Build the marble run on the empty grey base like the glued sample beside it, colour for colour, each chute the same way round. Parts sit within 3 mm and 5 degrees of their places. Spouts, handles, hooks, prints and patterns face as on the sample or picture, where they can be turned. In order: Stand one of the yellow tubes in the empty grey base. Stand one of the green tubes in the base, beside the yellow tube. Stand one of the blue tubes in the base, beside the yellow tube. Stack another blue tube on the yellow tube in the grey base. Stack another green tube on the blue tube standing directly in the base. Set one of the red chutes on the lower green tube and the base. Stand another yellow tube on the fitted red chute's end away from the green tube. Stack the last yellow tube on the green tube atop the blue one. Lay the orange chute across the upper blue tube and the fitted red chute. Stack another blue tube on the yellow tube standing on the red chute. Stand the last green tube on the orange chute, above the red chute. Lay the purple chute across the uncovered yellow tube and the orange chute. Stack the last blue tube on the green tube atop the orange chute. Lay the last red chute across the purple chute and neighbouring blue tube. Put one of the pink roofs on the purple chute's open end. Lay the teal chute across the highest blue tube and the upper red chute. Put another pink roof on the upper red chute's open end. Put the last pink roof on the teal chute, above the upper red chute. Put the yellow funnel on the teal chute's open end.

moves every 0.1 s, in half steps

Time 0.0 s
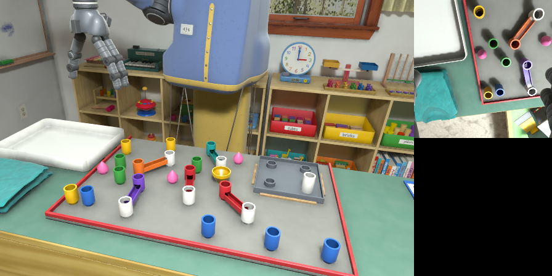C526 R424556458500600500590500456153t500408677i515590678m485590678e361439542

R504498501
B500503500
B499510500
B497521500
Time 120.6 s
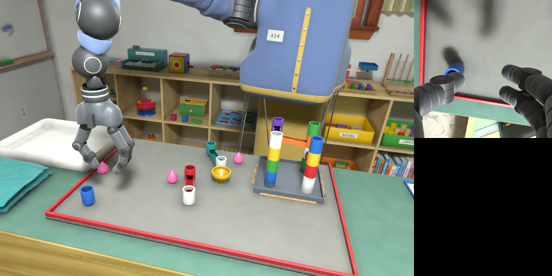C526 R435603417501600501599499489046t500465677i515533678m485533678e422477519

R416534475
R438538483e492554487
R467538491e491554488
R491528497499498502500e494540492
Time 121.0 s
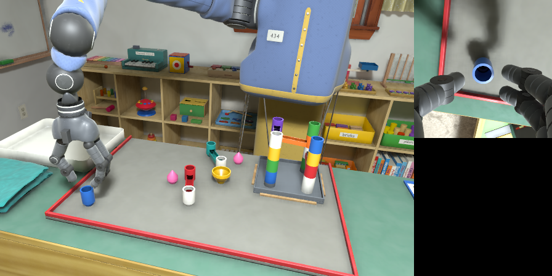C526 R423612414501600500599499489046t500465677i515533678m485533678e421485516

Re500516494
hold
hold
R502500501t500501500i500499500m500499500
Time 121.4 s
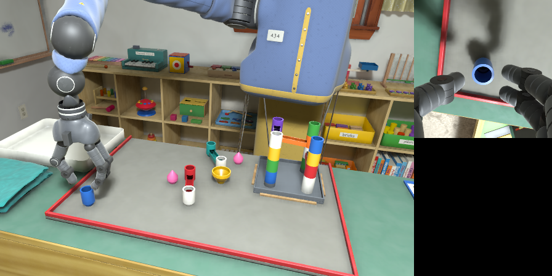C526 R423612414500600500600500490046t500465677i515533678m485533678e420487516

R502512501t500505500i500495500m500495500
R501524503
R501532503t500505500i500495500m500495500
R502534501t500505500i500495500m500495500
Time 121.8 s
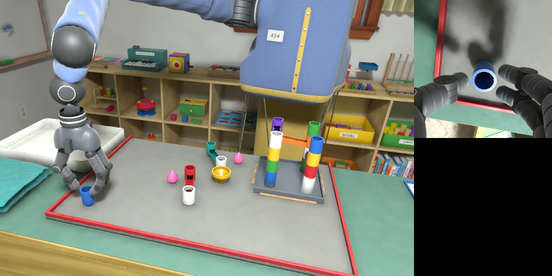C526 R423618414500600500600500490035t500470677i515528678m485528678e420489515

R504526501t500505500i500495500m500495500
R504514501t500505500i500495500m500495500
Rt500505500i500495500m500495500
Rt500502500i500495500m500495500
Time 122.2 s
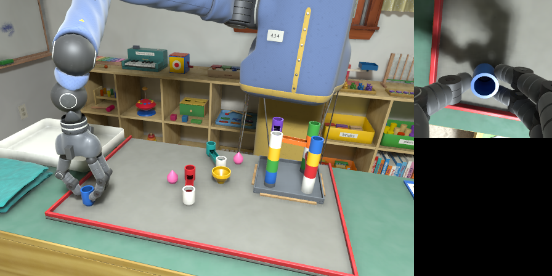C526 R423621414500600500600500490026t500475677i515523678m485523678e420492515

Rt500504499i500497499m500497499
Rt500514494i500490496m500490496
R504496501t500524490i500484493m500483493
R504480501t500526489i500482493m500481493
R511460504i500481493m500481493
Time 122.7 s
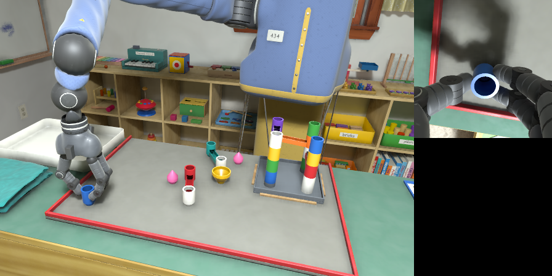C526 R423620414500600500600500490022t500477676i515521677m485522678e420492515

R538446511
R567444519m500480493e500470511
R591448525e500472511
R601456527e502478507
